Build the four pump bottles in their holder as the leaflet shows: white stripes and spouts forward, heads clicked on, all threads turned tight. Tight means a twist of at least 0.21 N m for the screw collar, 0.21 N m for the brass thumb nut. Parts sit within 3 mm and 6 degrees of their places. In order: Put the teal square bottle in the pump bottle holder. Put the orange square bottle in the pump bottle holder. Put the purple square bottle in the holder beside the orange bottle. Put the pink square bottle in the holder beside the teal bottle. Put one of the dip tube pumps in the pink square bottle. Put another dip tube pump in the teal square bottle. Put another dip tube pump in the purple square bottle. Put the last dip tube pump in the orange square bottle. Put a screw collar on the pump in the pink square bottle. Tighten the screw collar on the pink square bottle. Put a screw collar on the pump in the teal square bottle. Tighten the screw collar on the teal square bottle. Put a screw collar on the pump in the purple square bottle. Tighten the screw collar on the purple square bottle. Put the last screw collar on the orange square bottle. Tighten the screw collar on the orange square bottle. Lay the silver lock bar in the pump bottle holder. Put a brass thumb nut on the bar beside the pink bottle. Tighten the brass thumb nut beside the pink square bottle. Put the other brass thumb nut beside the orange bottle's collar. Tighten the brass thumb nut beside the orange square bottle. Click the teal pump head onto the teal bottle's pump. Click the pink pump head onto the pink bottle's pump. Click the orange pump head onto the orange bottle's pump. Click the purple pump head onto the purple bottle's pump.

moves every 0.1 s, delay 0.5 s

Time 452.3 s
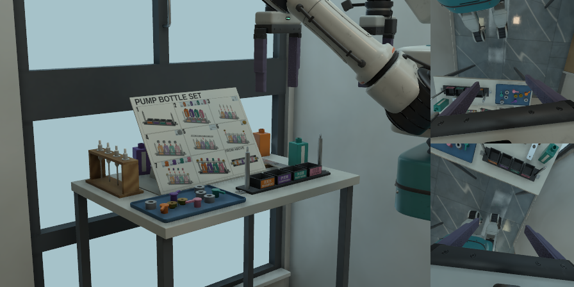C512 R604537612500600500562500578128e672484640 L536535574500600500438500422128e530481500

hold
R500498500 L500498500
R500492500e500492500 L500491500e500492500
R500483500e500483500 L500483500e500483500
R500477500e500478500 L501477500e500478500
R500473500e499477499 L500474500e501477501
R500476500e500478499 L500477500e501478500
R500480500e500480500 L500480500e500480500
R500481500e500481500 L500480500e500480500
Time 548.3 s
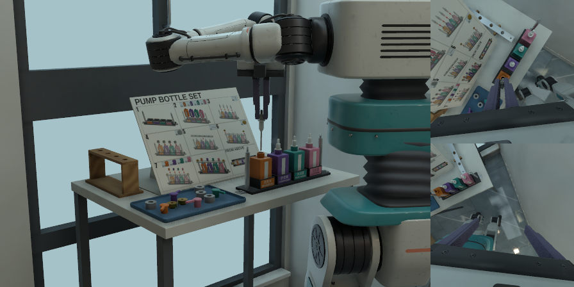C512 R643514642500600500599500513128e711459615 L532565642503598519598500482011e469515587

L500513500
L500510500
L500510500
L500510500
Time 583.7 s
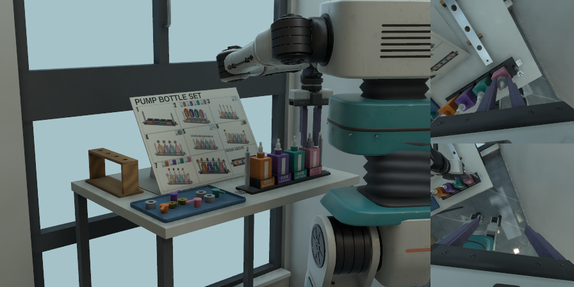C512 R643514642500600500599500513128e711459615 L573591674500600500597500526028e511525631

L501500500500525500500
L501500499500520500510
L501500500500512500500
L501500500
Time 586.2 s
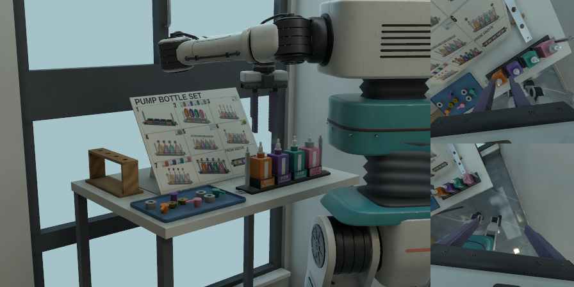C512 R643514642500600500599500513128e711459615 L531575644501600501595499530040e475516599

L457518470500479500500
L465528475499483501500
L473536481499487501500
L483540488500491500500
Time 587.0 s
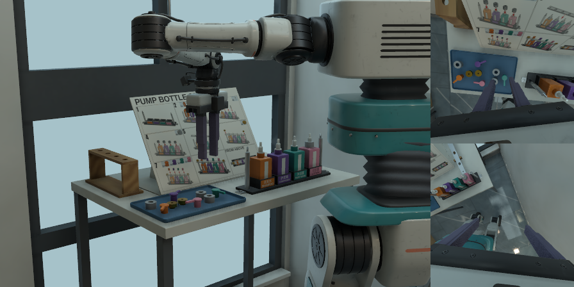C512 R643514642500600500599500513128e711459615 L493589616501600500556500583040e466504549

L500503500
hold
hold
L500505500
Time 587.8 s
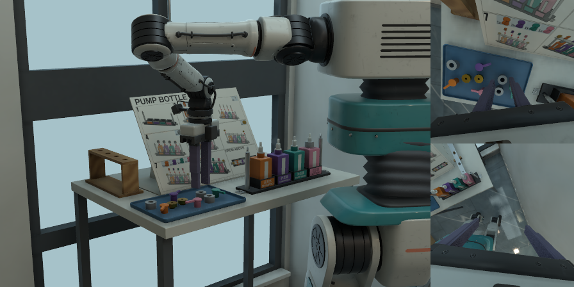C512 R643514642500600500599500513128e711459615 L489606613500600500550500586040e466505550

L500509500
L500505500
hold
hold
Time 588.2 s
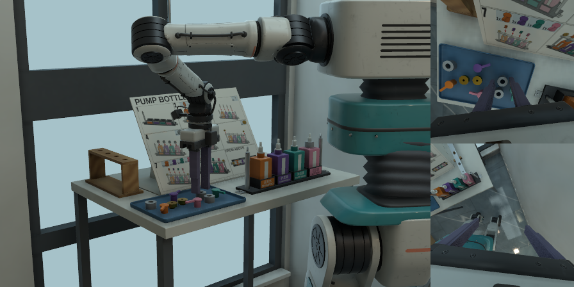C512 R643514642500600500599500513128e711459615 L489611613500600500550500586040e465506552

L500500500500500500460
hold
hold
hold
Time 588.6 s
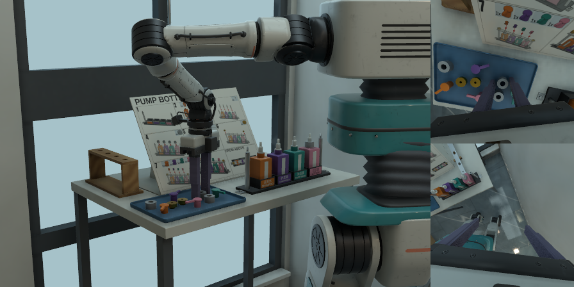C512 R643514642500600500599500513128e711459615 L489614613500600500550500586040e465508553

hold
hold
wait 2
L500488500
L500474500
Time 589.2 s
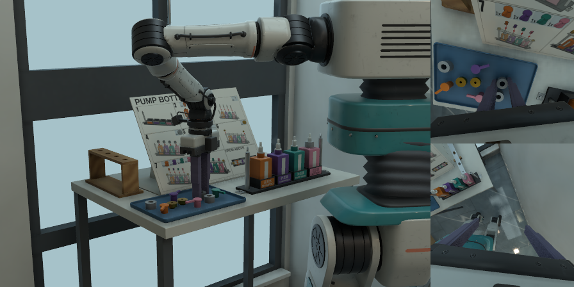C512 R643514642500600500599500513128e711459615 L489614613500600500550500586028e465508553

L501458501
L505447503500499500500e502492483
L514445509500497500500e501500494
L524449516499494499500
L536462524499491499500
L546475530499489500500
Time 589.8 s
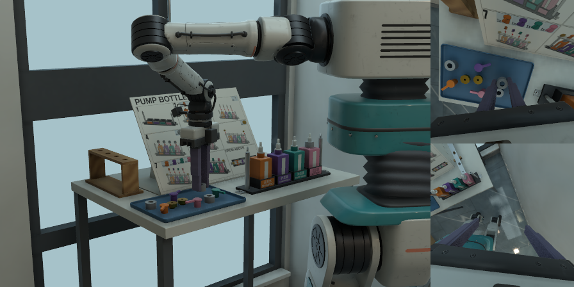C512 R643514642500600500599500513128e711459615 L489606613500600500550500586028e466506551

L551486534499487500500
L553492535500487500500
L553495535500487500500
L553496535501487500500e522513567
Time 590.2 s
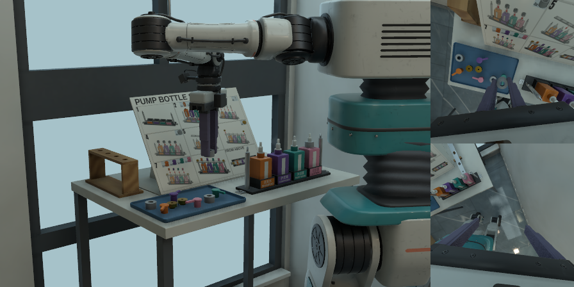C512 R643514642500600500599500513128e711459615 L496583619500600501544499590028e466505549

L553495535501487500500e527507563
L553495535501487500500
L553495535501486499500
L552496535501487499500
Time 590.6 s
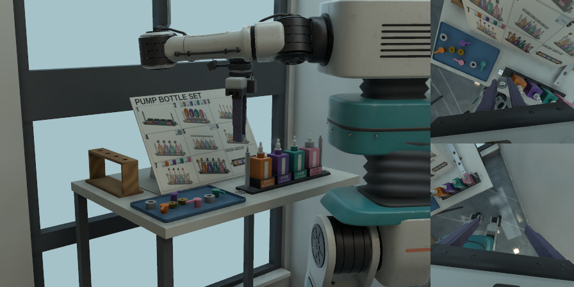C512 R643514642500600500599500513128e711459615 L519577633500600499527501596028e466513576

L548498532501488500500
L542501527501490500500
L529505519501493499500
L516508511501496499500
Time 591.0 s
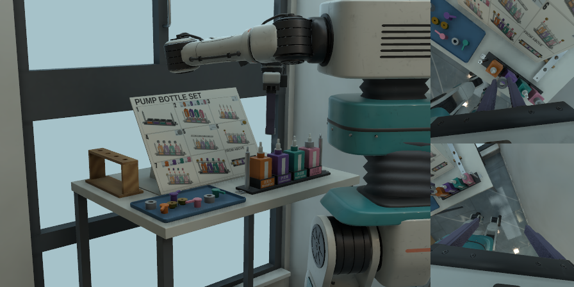C512 R643514642500600500599500513128e711459615 L542575649499600499507501600028e478517605

L507507505501498499500
hold
hold
hold
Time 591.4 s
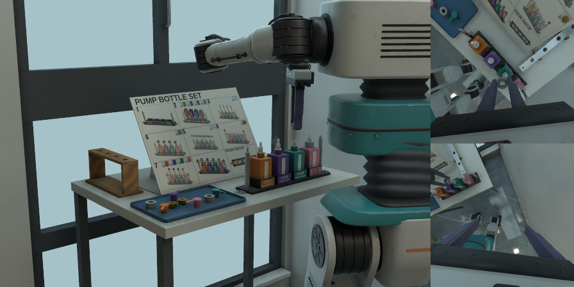C512 R643514643500600500599500513128e711459615 L562575662499600499490501599028e497518624

L494502500
L489504499
L488507499
L491510499
L495511499
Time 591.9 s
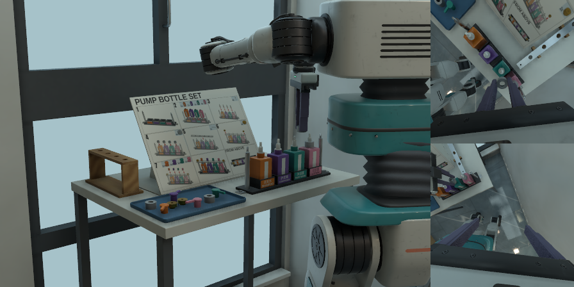C512 R643514642500600500599500513128e711459615 L565577664500600500487500599028e500520626

L497510500
L499510500
L500511500
L500510500
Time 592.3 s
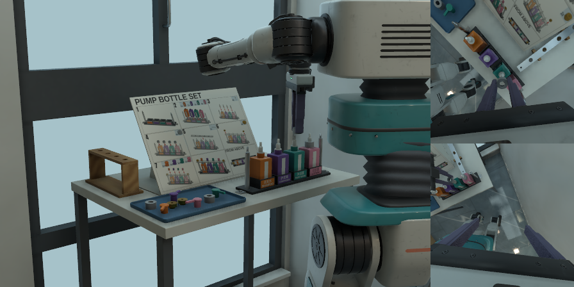C512 R643514642500600500599500513128e711459615 L561578664500600500487500599028e498520624

L500509500500502500500
L500507500500511500500
L500505500500522500500
L500503500500530500500
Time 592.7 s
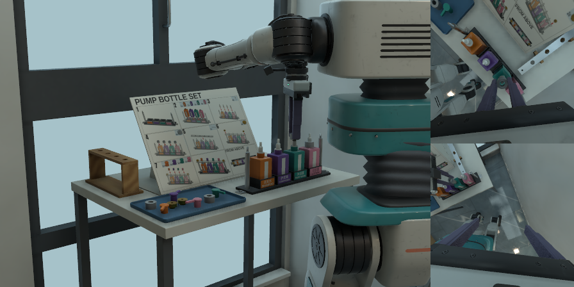C512 R643514642500600500599500513128e711459615 L559583664500600500487500599028e497522623

L500503501500533500500
L500504500500534500500
L500504500500532500500
L499504500500519500500
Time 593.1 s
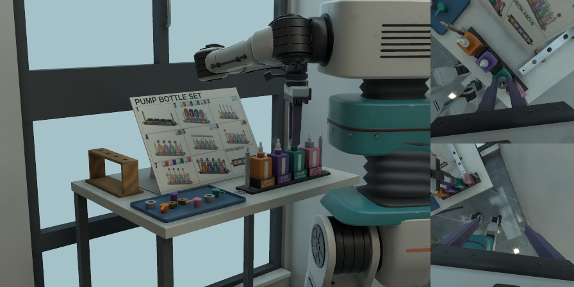C512 R643514642500600500599500513128e711459615 L559587663500600500494500600028e497524622

L499504500500506500500
hold
hold
L500500500
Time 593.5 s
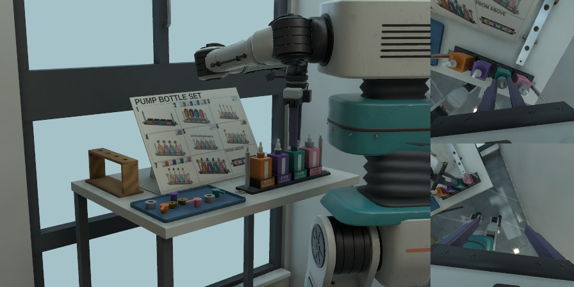C512 R643514642500600500599500513128e711459615 L560588664500600500541500591028e497523623

hold
hold
hold
L500500500500500500510
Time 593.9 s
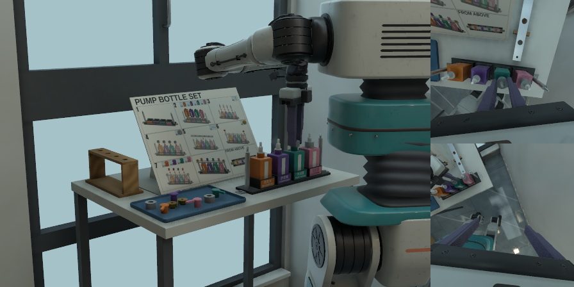C512 R643514642500600500599500513128e711459615 L560588664500600500557500582028e496523623

hold
hold
hold
L500501500500496500500
L499504500500487500500
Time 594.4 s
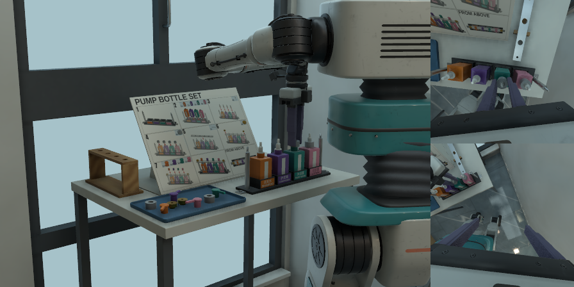C512 R643514642500600500599500513128e711459615 L560588664500600500556500583028e497523623

L499505500500476500500
L500503500500463500500
L500501500500459500500
L500500500500466500500
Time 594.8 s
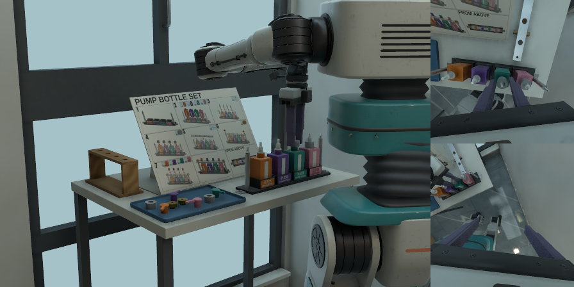C512 R643514642500600500599500513128e711459615 L560588664500600500556500583038e497523623

L500500500500476500461
hold
L500500500500497500500
L500500500
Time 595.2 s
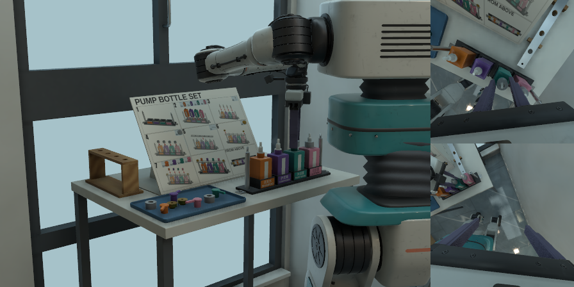C512 R643514642500600500599500513128e711459615 L559590664500600500516500599038e497525622

hold
hold
hold
hold
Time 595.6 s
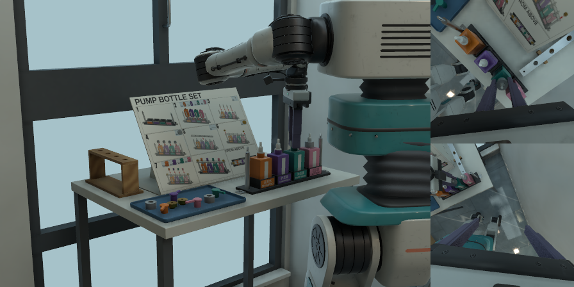C512 R643514642500600500599500513128e711459615 L559590664500600500487500599029e497526622

L500500500500512500500
L500500500500526500500
L500500500500540500500
L500500500500551500500
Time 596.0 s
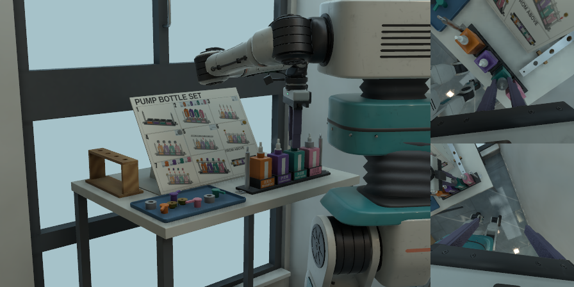C512 R643514642500600500599500513128e711459615 L559590664500600500486500599029e497526622

L500500500500555500500
L500500500500556500500
L500500500500557500500
L500501500500557499500
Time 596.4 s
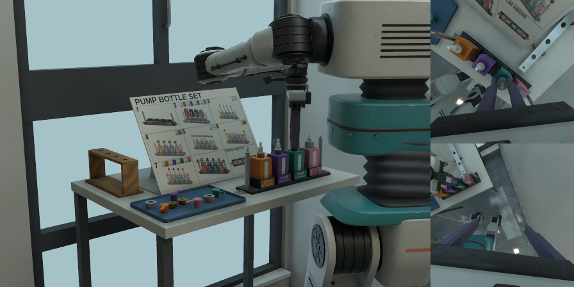C512 R643514642500600500599500513128e711459615 L559590664500600500513500599029e497526622

L500501500500556499500e499492501
L499501500500556500500
L499501500500557500500
L500501500500557500500
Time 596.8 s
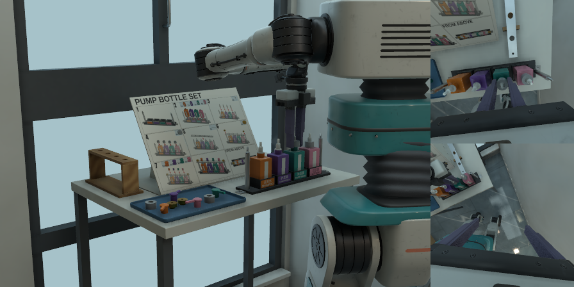C512 R643514642500600500599500513128e711459615 L559590664500600500583500556029e497524623

L500500500500556499500
L501500500500556499500
L500500501500556500500
L500500500500556500500
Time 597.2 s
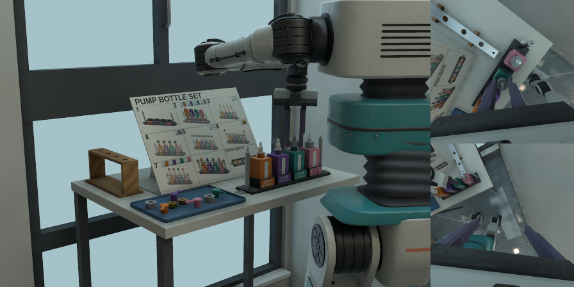C512 R643514642500600500599500513128e711459615 L559590664500600500597500474029e496520623

L500500500500557500500
L500500500500557500500
L500500500500556500500
L500500500500556500500
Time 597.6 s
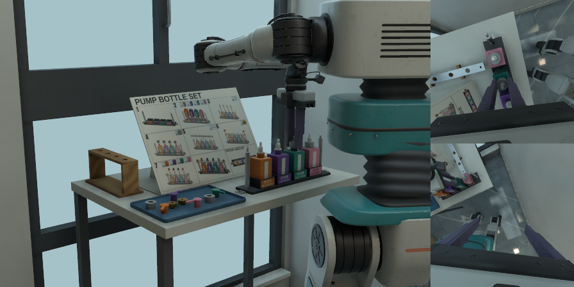C512 R643514642500600500599500513128e711459615 L559590664500600500544500410029e496519623

L500500500500557500500
L500500500500557500500
L500500500500556500500e500493501
L500500500500556500500
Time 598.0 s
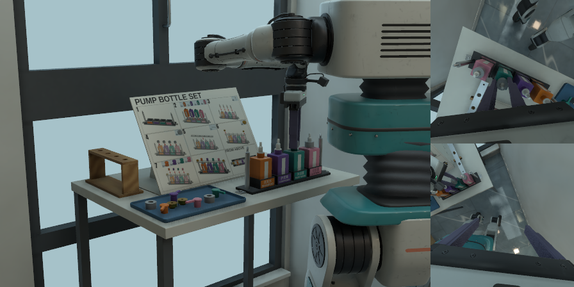C512 R643514642500600500599500513128e711459615 L559590664500600500460500408029e496518623

L500500500500556500500
L500501500500554500500
L500501500500545500500
L500500500500532500510
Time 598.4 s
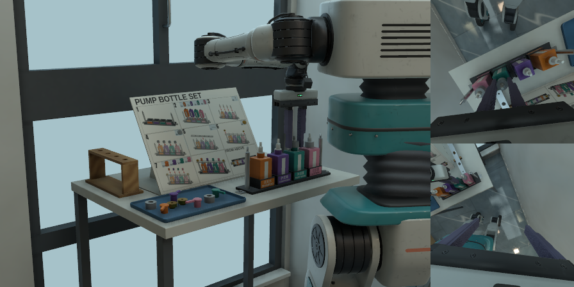C512 R643514642500600500599500513128e711459615 L559590663500600500404500471029e496516624

L500500500500517501500
hold
L500500501500501500500
hold
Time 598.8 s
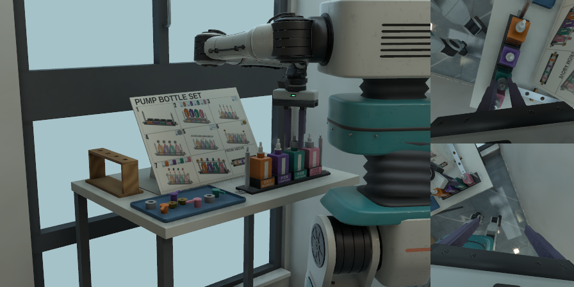C512 R643514642500600500599500513128e711459615 L559590664501600500413500550029e496514624

hold
L500500500500498500500
L500500500500487500500
L500500500500475500500
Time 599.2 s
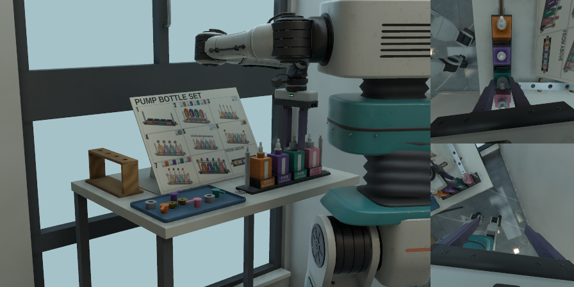C512 R643514642500600500599500513128e711459615 L559590663500600500426500568039e496514624

L500500500500460500500
L500500499500448500500
L500500499500444500500
L500500500500443500500
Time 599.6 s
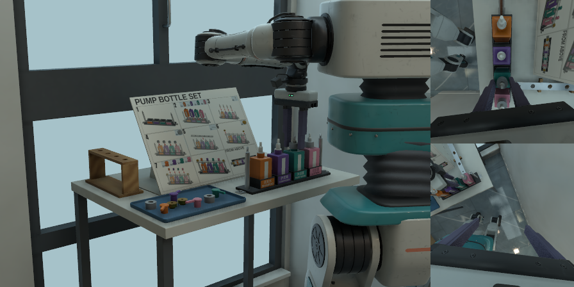C512 R643514642500600500599500513128e711459615 L559590664500600500424500565039e496514624

L500500500500443500500e500500500
L500500500500443500500
L500500500500443500500
L500500500500442500500
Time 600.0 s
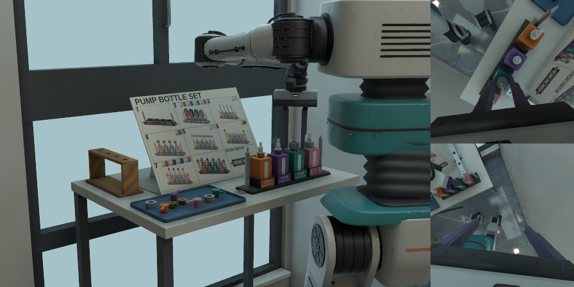C512 R643514642500600500599500513128e711459615 L559590664500600500400500506039e496515624

L500500500500442500500
L500500500500443500500
L500500500500443500500
L500500500500443500500
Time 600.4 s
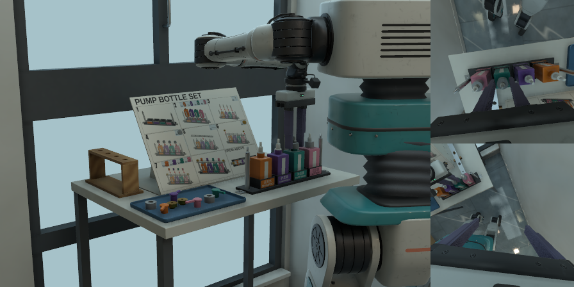C512 R643514642500600500599500513128e711459615 L559590664500600500431500427039e496516624

L500500500500443500500
L500500500500442501500
L500500500500442501500e500501500
L500500500500443500500
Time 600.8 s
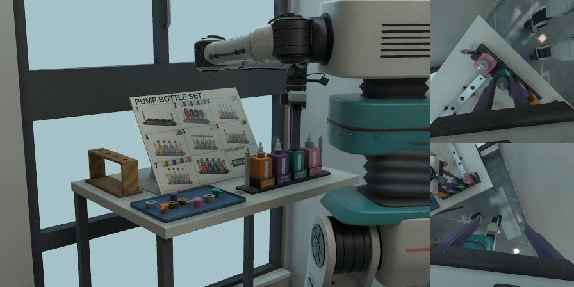C512 R643514642500600500599500513128e711459615 L559590664500600500512500401039e496518623

L500500500500443500500
L500500500500443500500
L500500500500443500500
L500500500500443501500
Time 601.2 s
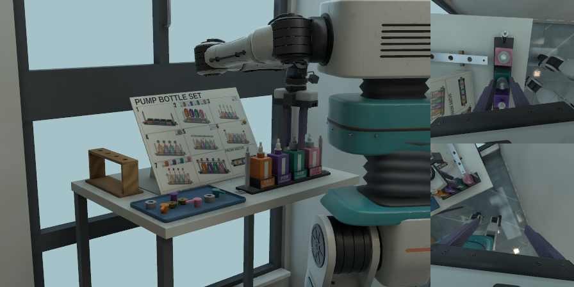C512 R643514642500600500599500513128e711459615 L559590664500600500584500445039e496520623

L500501500500443501500
L500500500500445500500
L500500500500454500500
L500500500500467500461
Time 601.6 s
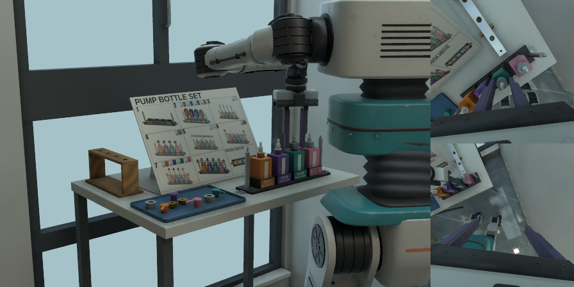C512 R643514642500600500599500513128e711459615 L559590664500600500596500529039e496522623

L501500500500483500500
hold
L500500500
hold
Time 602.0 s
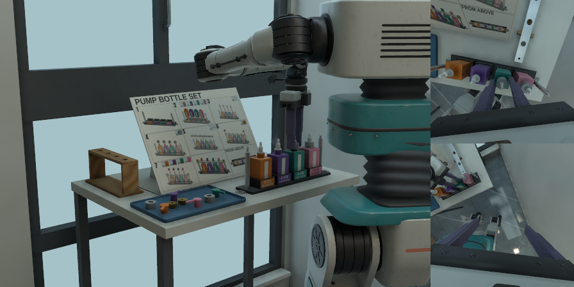C512 R643514642500600500599500513128e711459615 L559590664500600500543500590039e497525622

hold
hold
hold
L500500500500511501500
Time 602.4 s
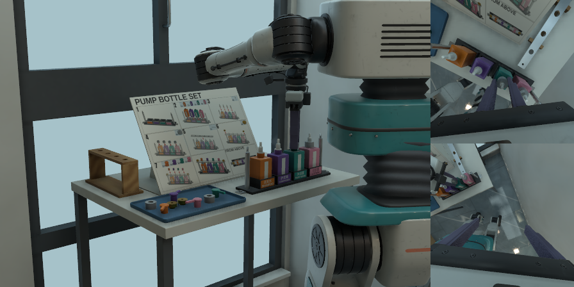C512 R643514642500600500599500513128e711459615 L559590664500600500522500598029e497526622

L500500500500524501500
L500500500500538500500e498492501
L499500501500548500500
L499500501500553500500
L500500500501554500500
L500501500501553500500
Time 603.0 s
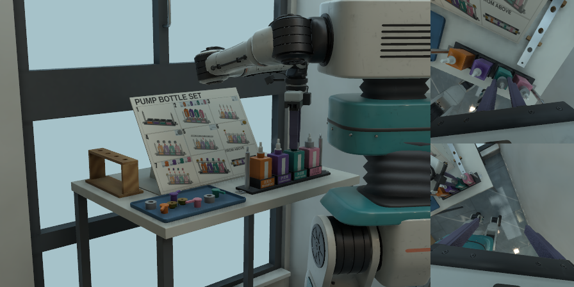C512 R643514642500600500599500513128e711459615 L560590663500600500533500594029e497526622

L500500501500554500500
L500500501500554500500
L500500501500554499500
L500501500500554499500
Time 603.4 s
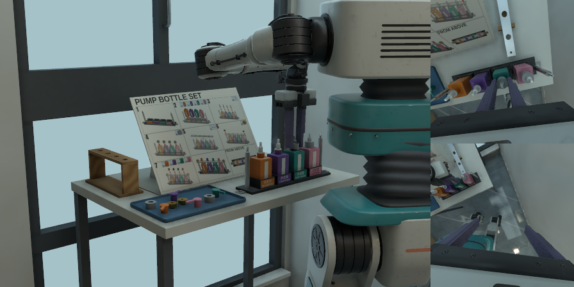C512 R643514642500600500599500513128e711459615 L559590663500600499588500548029e497523623

L500501500501554499500
L501500500501554499500
L501500501500553500500
L501500501500553500500
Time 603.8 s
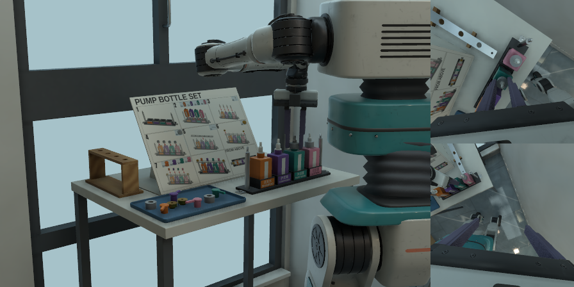C512 R643514642500600500599500513128e711459615 L559590663499600499595500469029e497521623

L500501501500554499500
L500501500500554499500e498492500
L501500500500552499500
L501500500500543500500
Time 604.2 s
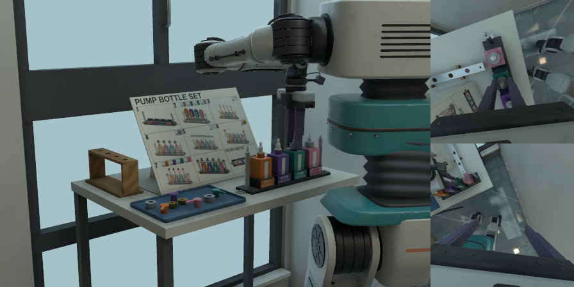C512 R642514642500600500599500513128e711459615 L559590663500600500542500409029e496519623

L501500500500532500500
L500500500500526500500
L500500500500524499500
L501500500500523499500
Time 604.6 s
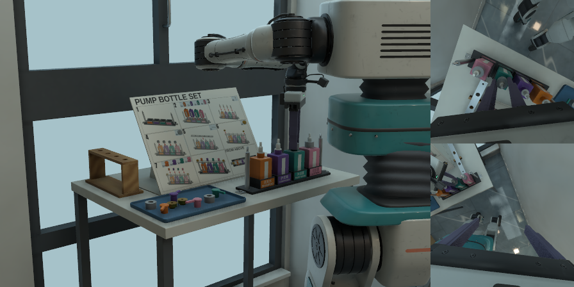C512 R642514642500600500599500513128e711459615 L559591664500600500464500407029e496517624

L501500501500521500500
L500500501500516500500
L500500500501510500500
L500500500501508499500
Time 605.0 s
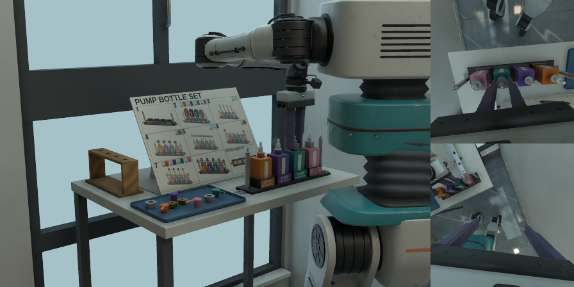C512 R643514642500600500599500513128e711459615 L559591663499600500424499435029e496516624

L500500501500508499500
L500500501500507500500
L501500500500508500500
L501500500501514500500
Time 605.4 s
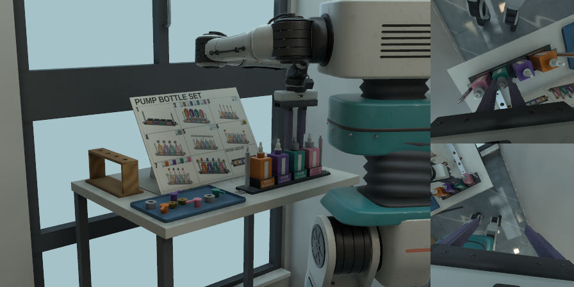C512 R643514642500600500599500513128e711459615 L559591664499600499409499458029e496516624

L501500500500520499500
L500500500500522499500
L500500500500523500500
L500500500500523500500
